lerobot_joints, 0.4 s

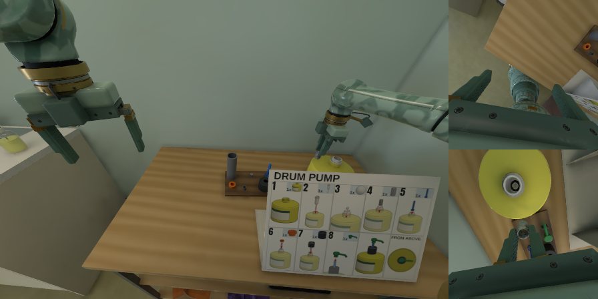R joints 119 70 -114 79 131 -106 -25, 492 -517 191, -1 -1 -100, -92 40 0, 21. L joints 139 30 -108 97 160 -110 97, 458 129 363, 0 0 -100, 0 -100 0, 110. Torso joints 298. Base. Camera 165 -26 546, 76 -23 -61, -29 -96 0
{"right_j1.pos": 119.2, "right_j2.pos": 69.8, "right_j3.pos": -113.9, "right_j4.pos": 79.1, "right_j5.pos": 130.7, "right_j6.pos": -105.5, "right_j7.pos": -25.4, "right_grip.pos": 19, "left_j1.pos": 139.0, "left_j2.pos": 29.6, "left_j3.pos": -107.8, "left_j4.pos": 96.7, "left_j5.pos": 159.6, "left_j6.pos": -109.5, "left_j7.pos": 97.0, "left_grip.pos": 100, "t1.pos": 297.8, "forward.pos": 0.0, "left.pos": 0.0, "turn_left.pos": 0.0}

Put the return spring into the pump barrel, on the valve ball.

{"right_j1.pos": 122.5, "right_j2.pos": 73.9, "right_j3.pos": -113.4, "right_j4.pos": 71.8, "right_j5.pos": 132.6, "right_j6.pos": -112.7, "right_j7.pos": -35.4, "right_grip.pos": 13, "left_j1.pos": 138.7, "left_j2.pos": 29.6, "left_j3.pos": -107.9, "left_j4.pos": 96.6, "left_j5.pos": 159.4, "left_j6.pos": -109.4, "left_j7.pos": 96.8, "left_grip.pos": 100, "t1.pos": 299.1, "forward.pos": -0.1, "left.pos": 0.0, "turn_left.pos": 0.0}
